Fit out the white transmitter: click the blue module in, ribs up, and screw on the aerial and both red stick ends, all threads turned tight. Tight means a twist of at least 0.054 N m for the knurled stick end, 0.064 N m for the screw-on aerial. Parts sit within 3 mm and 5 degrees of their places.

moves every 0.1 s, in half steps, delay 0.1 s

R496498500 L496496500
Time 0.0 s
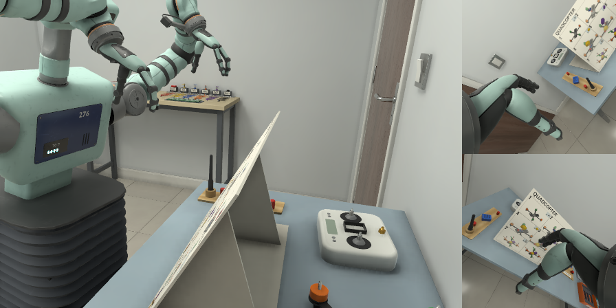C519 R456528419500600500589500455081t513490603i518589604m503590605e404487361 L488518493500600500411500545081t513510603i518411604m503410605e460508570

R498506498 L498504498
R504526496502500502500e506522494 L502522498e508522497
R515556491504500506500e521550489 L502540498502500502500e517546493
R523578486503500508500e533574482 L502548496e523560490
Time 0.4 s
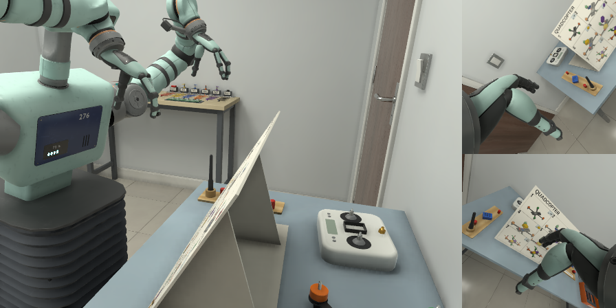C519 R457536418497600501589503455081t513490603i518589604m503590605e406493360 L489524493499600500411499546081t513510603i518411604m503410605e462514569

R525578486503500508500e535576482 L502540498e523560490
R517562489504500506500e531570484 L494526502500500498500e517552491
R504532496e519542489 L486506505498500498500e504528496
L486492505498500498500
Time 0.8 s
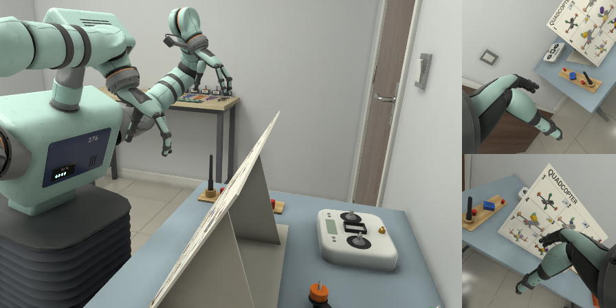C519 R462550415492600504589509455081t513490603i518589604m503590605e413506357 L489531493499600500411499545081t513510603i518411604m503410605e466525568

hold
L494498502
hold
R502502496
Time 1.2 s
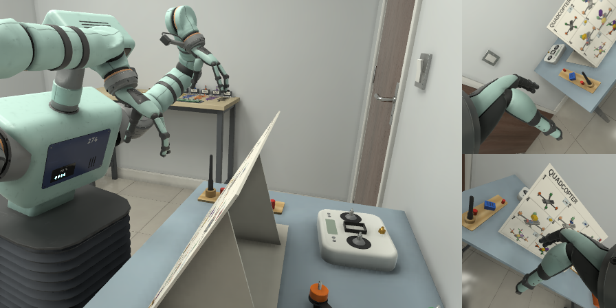C519 R462550416493600503589508455081t513490603i518589604m503590605e412506357 L488530493500600499411500545081t513510603i518411604m503410605e466524568

hold
Li501500500
Lm501500500
Li502500500m502500500
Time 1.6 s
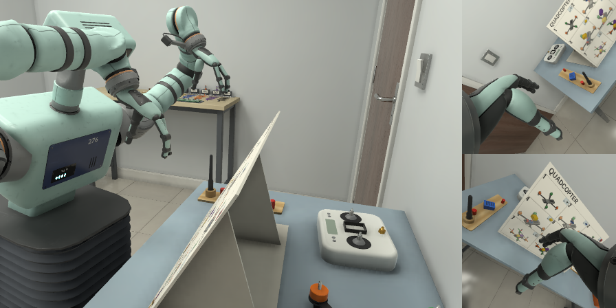C519 R462550416493600504589508455081t513490603i518589604m503590605e412506357 L488530493500600500411500545081t513510603i518411604m504410605e466524568

hold
hold
hold
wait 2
R496490500 L494490502
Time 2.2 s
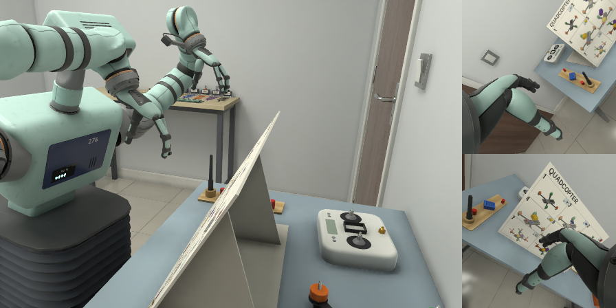C519 R462550416493600504589508455081t513490603i518589604m503590605e412506357 L488530493500600500411500545081t513510603i520411604m505410605e466524568

R494474502e488476505 L492476503500500498500e480472507
R492458501500500498500e479452509 L492460503e463444514
R492444503e477440510 L488446503e449420515
R492442501e479442511 L490442503e435410512
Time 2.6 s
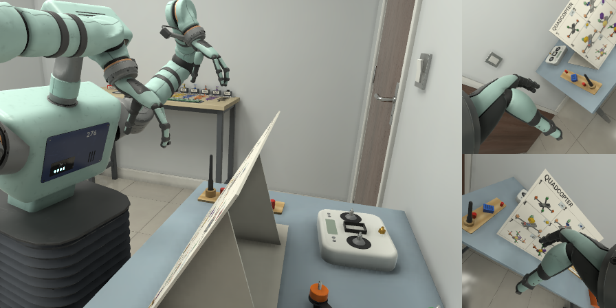C519 R461541416494600503589507455081t513490603i518589604m503590605e408496359 L487522494501600500411501545081t513510603i520411604m505410605e457513570

R498452498e483450509 L498452500e443416508
R502462496500500500500e487454507 L502460498e454424505
R502462496e487454507 L504460498e454424501
R500462498e487456507 L502460498e458426499
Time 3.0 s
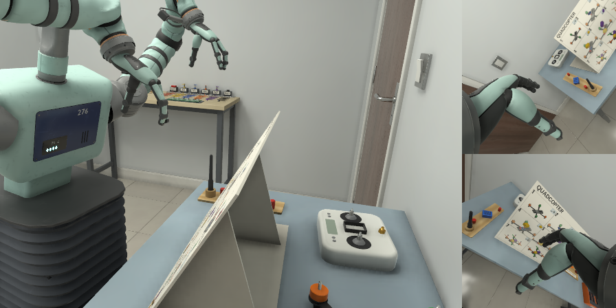C519 R461531416493600503589507455081t513490603i518589604m503590605e404485361 L487512494500600500411500545081t513510603i520411604m505410605e445494571

R498462498e489458507 L498460498e460426495
R500468498500500500500e492462505 L498468498e464426494
R502484496e496470504 L502482498500500500500e472438494
R502498496502500500500 L502496496e484466493
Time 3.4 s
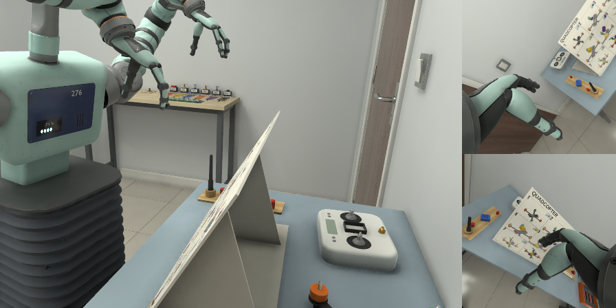C519 R461525416493600503589508455081t513490603i518589604m503590605e402476362 L488506494500600500411500545081t513510603i520411604m505410605e436479570

hold
L500498498
R498494500500500500500
hold
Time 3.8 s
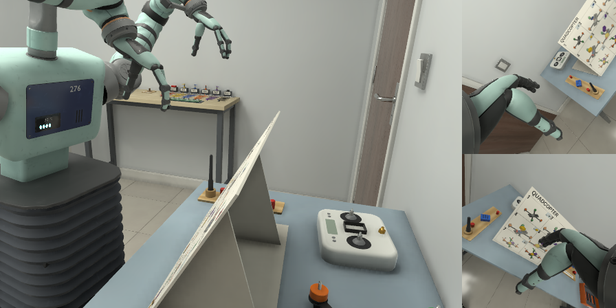C519 R462526415492600504589509455081t513490603i518589604m503590605e402477362 L489507493500600500411500545081t513510603i520411604m505410605e436478570

R494486502 L486502499500508500500t500496501i500508501m500505500
R494474500 L476516494500526500500t500490501i500513501m500511500
R484458497 L473538484500552500500t500489501i500513500m500512500
R466440492 L478564468500578500500t500487500i500511500m500512500
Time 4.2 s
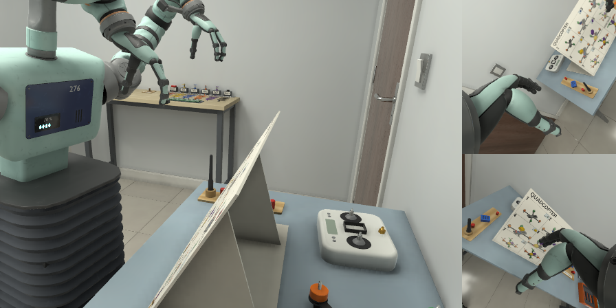C519 R459520415493600504589508455081t513490603i518589604m503590605e400475362 L484513490500600500428500569064t513500605i520425605m505422605e443486574

R449436483 L491578453500596500500t500489500i500505500m500511500
R429448477 L510582445500600500500t500496500i500505500m500505500e628612471
R422462475 L526580440500596500500t500495500m500505500e636632445
R428474475 L538576438500590500500t500490500i500505500m500504500
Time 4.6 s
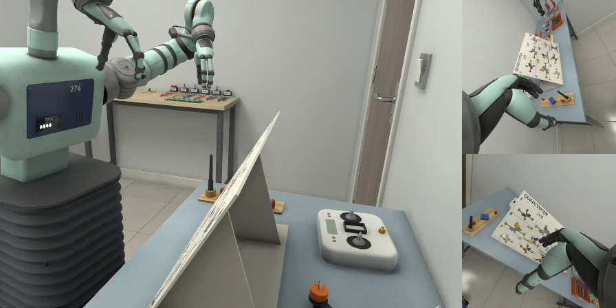C519 R445510410493600504589508455081t513490603i518589604m503590605e386472358 L488532478500600500493500600049t513492605i520431605m505430605e470511569

R443484480 L548574439500586500500t500499500i500501500m500502500
R461490487 L552572437500582498500t500495500i500503500m500504500
R476494494 L552568437500580498500t500502500i500499500m500499500
L554568440500578498500m500499500
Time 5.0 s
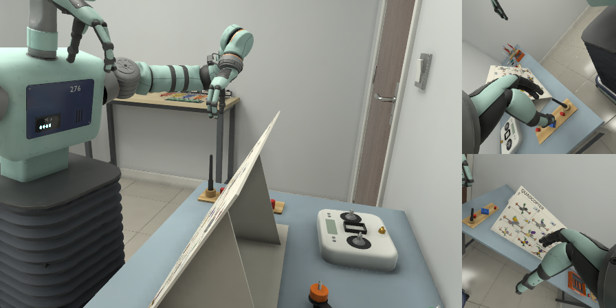C519 R439508408493600504589508455081t513490603i518589604m503590605e379472355 L499546466499600500547501588042t513488605i520433605m505433605e488532547

R494496500 L556568442500574498500
L556566442500572498500
L550562445500564498500
L539558455500548496500
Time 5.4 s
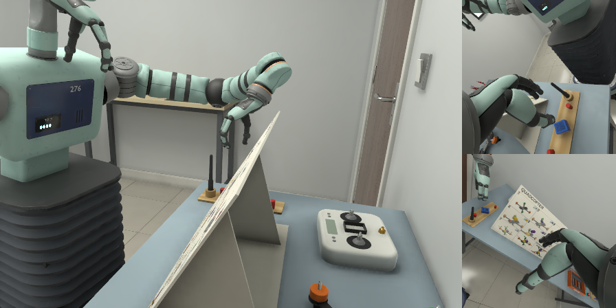C519 R438508408492600504589509455081t513490603i518589604m503590605e378472355 L511562453498600500586501551045t513489605i520432605m505431605e495538520

L528558468498528496500
L515564485
L506562496500502498500
L502544502
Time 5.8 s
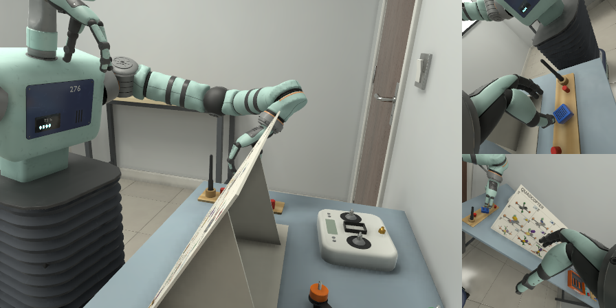C519 R438508408492600504589509455081t513490603i518589604m503590605e378472355 L515578448499600500592501538045t513489605i520432605m505431605e493544510

L500524502500498498500
hold
L498498502
hold
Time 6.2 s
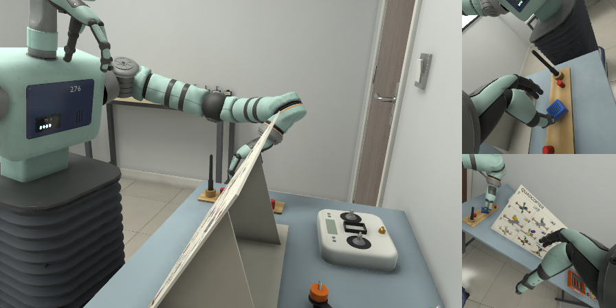C519 R438508408492600504589509455081t513490603i518589604m503590605e378472355 L515580448500600500592500539045t513489605i520432605m505431605e493546510

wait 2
L498496502
R496494502 L496494504
hold
L498494502
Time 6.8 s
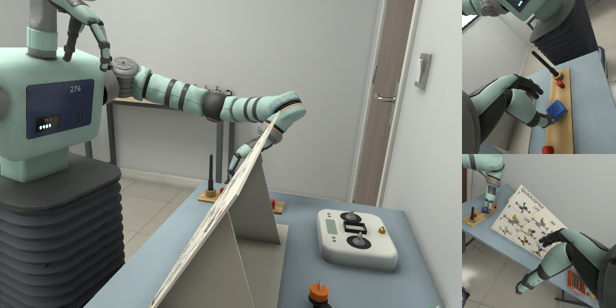C519 R438508408492600504589509455081t513490603i518589604m503590605e378472356 L515580448500600500592500539045t513489605i520432605m505431605e493546510

hold
hold
L496514500
L496530502500498500500
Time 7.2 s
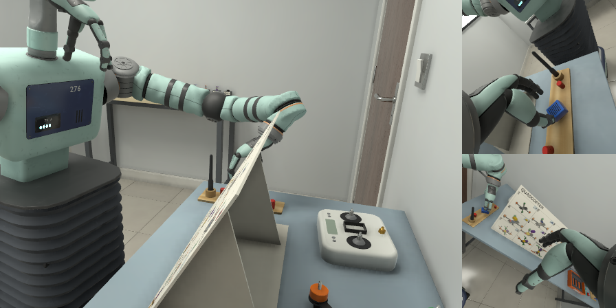C519 R438508408492600504589509455081t513490603i518589604m503590605e378472356 L515581448500600500592500539045t513489605i520432605m505431605e493547510

L498534502
L498532502e491526487
L498524502
L498518502
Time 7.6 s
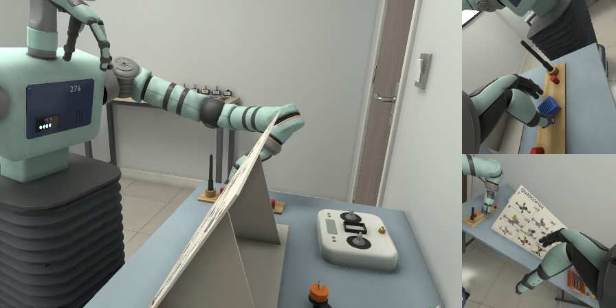C519 R438508408492600504589509455081t513490603i518589604m503590605e378472356 L515588449499600500592500540045t513489605i520432605m505431605e491552509

L498508500
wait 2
Lt500497500i500503500m500503500
Lt500495500i500505500m500505500
Li500505500m500505500
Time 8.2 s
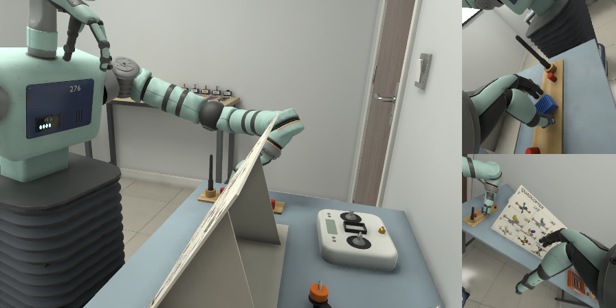C519 R438508408492600504589509455081t513490603i518589604m503590605e378472356 L515590448500600500592500540041t513487605i520434605m505434605e491553509

Lt500495500i500505500m500505500
Lt500496500i500505500m500505500
Lt500496500i500505500m500505500
Lt500495500i500505500m500505500
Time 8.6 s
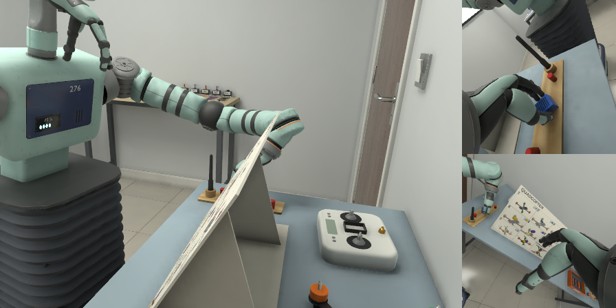C519 R438508408492600504589509455081t513490603i518589604m503590605e378472356 L515590448500600500592500540031t513483605i520439605m505439605e491553509

Lt500495500i500505500m500505500
Lt500495500i500505500m500505500
Lt500495499i500502499m500502499
Lt501485496i499506498m500506497
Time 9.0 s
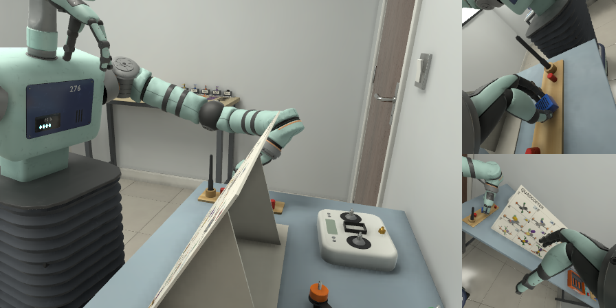C519 R438508408492600504589509455081t513490603i518589604m503590605e378472356 L515590448500600500592500540024t513480605i520443605m505443606e491553509

Lt502476492i499510497m500509496
Lt502475491i499511496m499511495
Li498513496m499512495
Lm499513495
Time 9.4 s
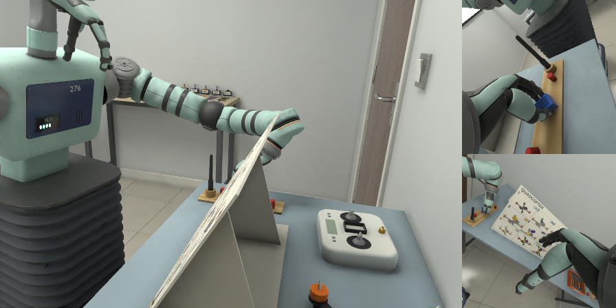C519 R438508408492600504589509455081t513490603i518589604m503590605e378472356 L515590448500600500592500540022t513478604i520443605m505443605e491553509

hold
hold
L498478502
L498454502
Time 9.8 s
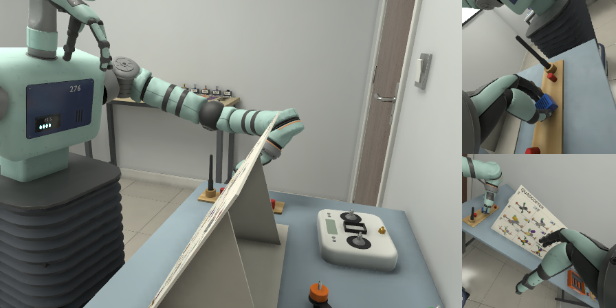C519 R438508408492600504589509455081t513490603i518589604m503590605e378472356 L515588448500600500592500540022t513478604i519443605m505444605e491552509

L502426504500494500500
L505408508500486500500
L513410515500474500500
L526424524500458500500
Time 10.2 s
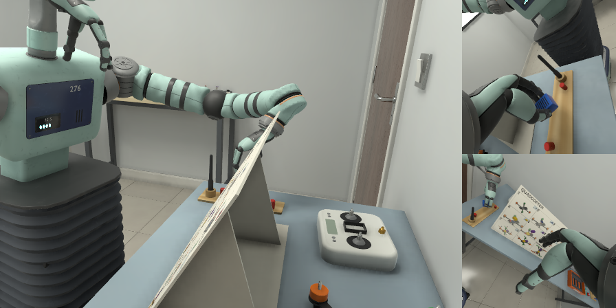C519 R438508408492600504589509455081t513490603i518589604m503590605e378472356 L517571450500600500587500550022t513478604i519444605m505444605e494542514

L541446539500436500500
L552462554500416500500
L556464564498408500500
L556462568498408500500e484496583
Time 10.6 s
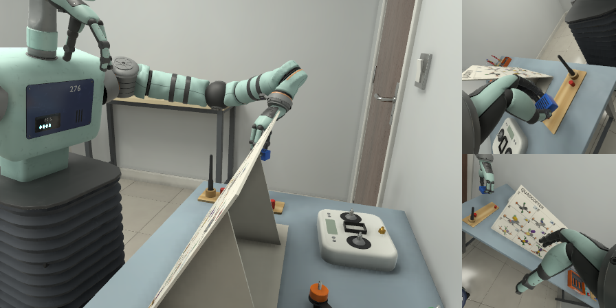C519 R438508408492600504589509455081t513490603i518589604m503590605e378472355 L528561461500600500544500590022t513478604i519444605m505444605e493539530

L546474561500414500500e481498573
L533490548500426500500
L520502531500448498500
L509506519500470498500
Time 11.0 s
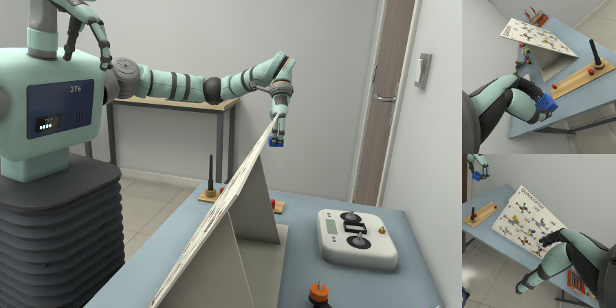C519 R438508408492600504589509455081t513490603i518589604m503590605e378472356 L537559472500600500488500599022t513478604i519444605m505444605e489538544

L503502508500486500500
hold
hold
hold
hold
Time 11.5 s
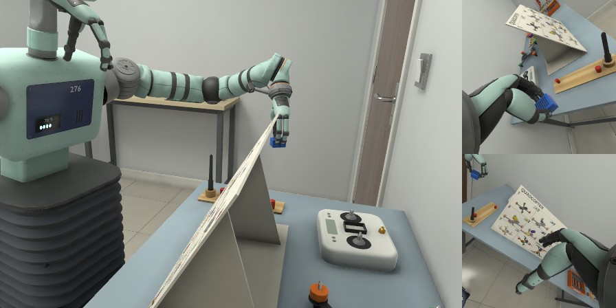C519 R438508408492600504589509455081t513490603i518589604m503590605e378472356 L537560473500600500484500599022t513478604i519444605m505444605e488539546

hold
L496498498
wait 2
L496496500
hold
B501500499
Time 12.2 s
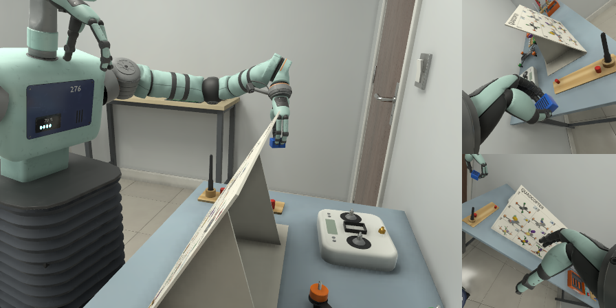C519 R438508408492600504589509455081t513490603i518589604m503590605e378472356 L537560472500600500484500599022t513478604i519444605m505444605e488539546

B507501491
B519502475
B533502458
B543502445
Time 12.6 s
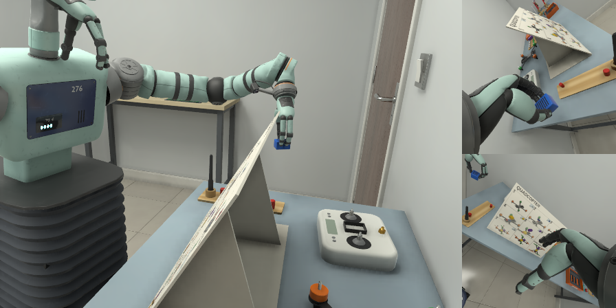C519 R440508399493600504584508447081t513490603i518589604m503590605e377472352 L545559454500600499494501600022t513478604i519444605m505444605e500539533

B549502438
B551502436
Lt501476492m500512496 B548502439
B540502447
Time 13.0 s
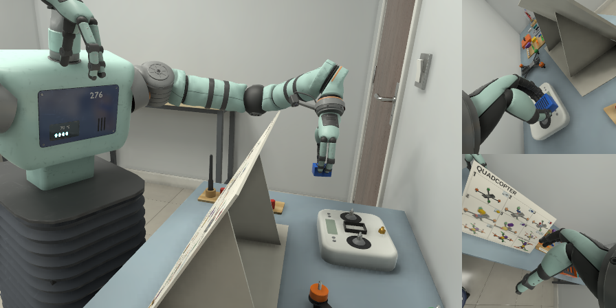C519 R446508378493600506574509433081t513490603i518589604m503590605e373472344 L558561414499600500511500599022t513478604i519444605m505444605e529539498

B530501461
B517501478
hold
hold
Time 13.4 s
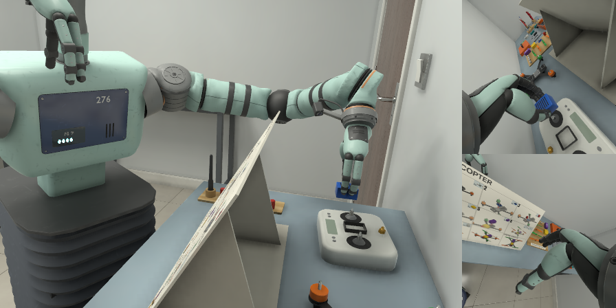C519 R445508370494600506569509428081t513490603i518589604m503590605e370472341 L560560397500600500518500598022t512478604i519444605m506444605e538538483

hold
hold
hold
hold
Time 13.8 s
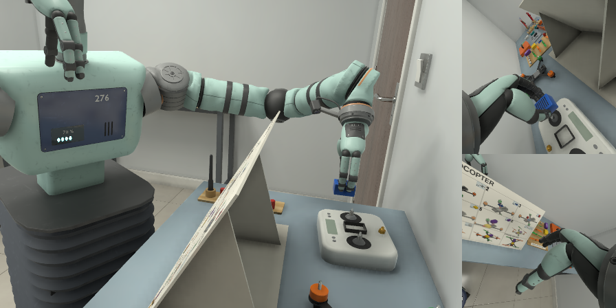C519 R445508370494600506569509428081t513490603i518589604m503590605e371472340 L560560398500600500518500598022t512478605i519444605m506444605e538539483

hold
hold
hold
hold
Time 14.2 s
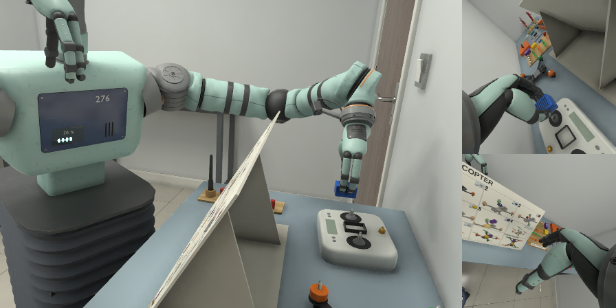C519 R445508370494600506569508428081t513490603i518589604m503590605e371472340 L559560398500600500518500598022t512478605i519444605m506444605e538539483

L510508507
L521520513
L534532524
L542542531500498498500
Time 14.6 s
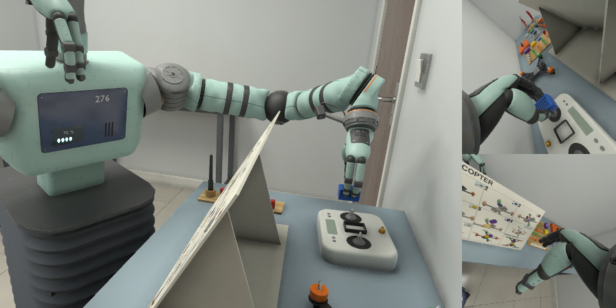C519 R445508370494600506569509428081t513490603i518589604m503590605e371472340 L564565401499600500518500598022t512478605i519444605m506444605e537541484

L534548524
L521546515
L509538509
L502528502
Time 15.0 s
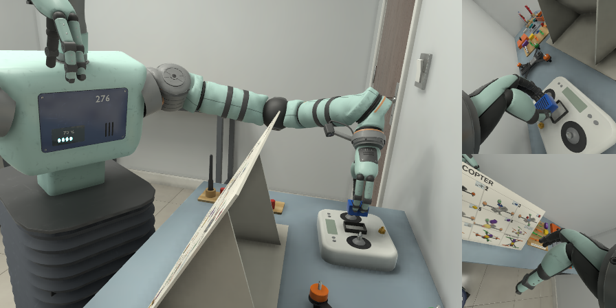C519 R445508370494600506569509428081t513490603i518589604m503590605e371472340 L570575405500600500517500598022t512478605i519444605m506444605e536545486

L498520500t503475491i499512497m499512495
L496514502
hold
L498498500
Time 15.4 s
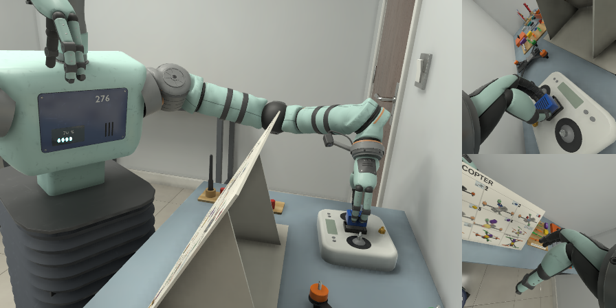C519 R445508370494600506569509428081t513490603i518589604m503590605e371472340 L570579405500600500517500598022t512478604i520444605m505444605e536547486

hold
hold
L496498500
L496500500502498502500
L496500500
